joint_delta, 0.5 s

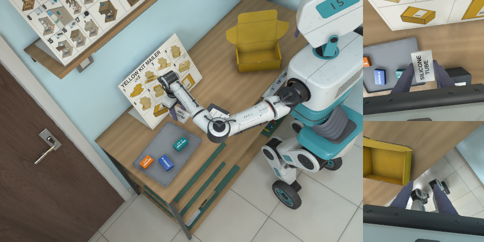R joints 148 61 -119 135 121 -79 107, 309 -201 181, 11 13 -98, -63 -76 -17, 59. L joints 104 78 -91 83 90 -102 17, 425 540 120, 1 1 -100, 21 -98 -1, 53. Torso joints 253. Base. Camera -392 933 1400, 50 -24 -83, -62 -77 -15

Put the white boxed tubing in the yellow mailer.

R500501500500500500500500 L485437524692557502854497 B500500500
